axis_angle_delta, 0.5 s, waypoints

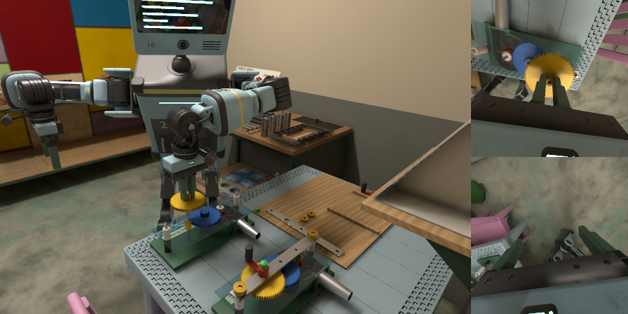R 394 -389 931, 1 0 -100, -81 -58 -1, 110. L 563 36 890, 0 0 -100, 61 -79 0, 14. Base. Camera 1263 96 1308, -91 9 -40, 9 100 2

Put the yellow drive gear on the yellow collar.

right position: 0.0 0.1 0.0
left position: 0.2 -0.3 -0.9; rotation: -0.51 -0.85 -0.12 0.4; gripper: 0.8
base: 0.0 0.0 0.0
